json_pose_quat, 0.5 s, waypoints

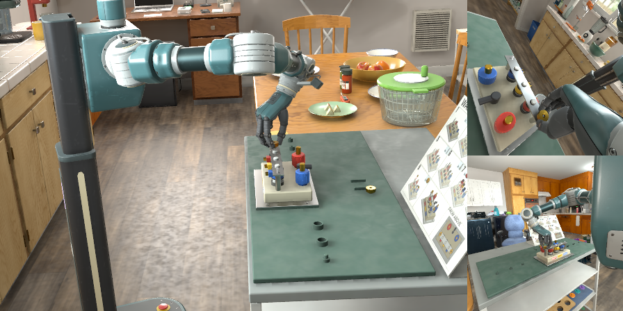R 426 -223 918, 0 -1 -100, -97 -23 0, 15, tips 15 31 125, 24 60 125, 7 62 126, -10 40 63, -21 40 56. Base. Camera -216 -1800 1548, 29 88 -36, 94 -33 -5
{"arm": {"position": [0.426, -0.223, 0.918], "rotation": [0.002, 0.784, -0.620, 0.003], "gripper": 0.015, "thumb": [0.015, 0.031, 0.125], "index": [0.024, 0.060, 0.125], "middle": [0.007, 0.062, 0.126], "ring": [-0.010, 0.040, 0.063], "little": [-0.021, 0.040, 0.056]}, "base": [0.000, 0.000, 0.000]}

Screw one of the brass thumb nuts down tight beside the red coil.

{"arm": {"position": [0.424, -0.222, 0.917], "rotation": [0.000, 0.348, -0.938, 0.001], "gripper": 0.000, "thumb": [0.017, 0.055, 0.116], "index": [0.022, 0.049, 0.121], "middle": [0.006, 0.049, 0.120], "ring": [-0.010, 0.040, 0.058], "little": [-0.021, 0.040, 0.053]}}
